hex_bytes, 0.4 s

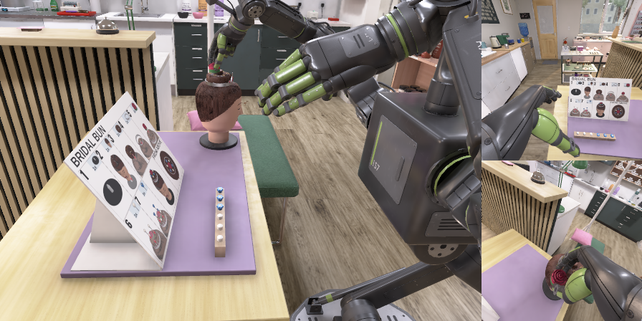R -72 227 1044, -29 95 -10, -30 1 95, 26, tips 15 26 124, 24 66 125, 6 67 125, -10 42 56, -22 42 51. L 90 146 488, -33 80 51, 90 10 42, 96, tips 15 12 123, 21 -106 124, 4 -106 125, -13 -107 122, -28 -104 102. Base. Camera 1285, 2 47 88, 100 -3 0

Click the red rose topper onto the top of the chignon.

694B59793800800800E2B800800800800800800800800800800800800800800800807806802800800800000800800800800800800800800800800800800800800800800800800
